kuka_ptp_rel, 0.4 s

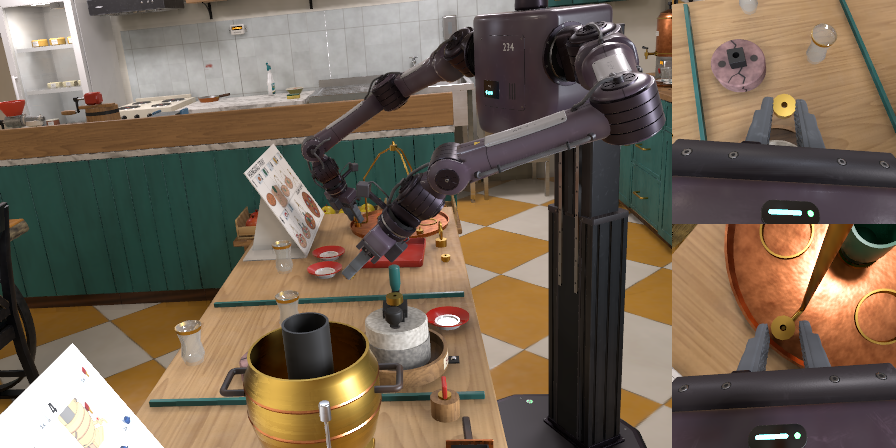R joints 40 65 -68 50 -83 -17 56, 268 -614 37, -47 -16 -87, -32 95 0, 31. L joints 70 58 -91 98 -29 -4 -104, 592 153 192, 49 -51 -71, -72 -70 0, 22. Torso joints 817. Base. Camera 1009 1233 651, -33 -90 -30, -92 37 -10

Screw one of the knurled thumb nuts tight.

R: PTP_REL {A1 -2.95, A2 10.19, A3 -6.72, A4 24.32, A5 12.62, A6 -9.68, A7 -15.52}
L: GRIP(13.3)
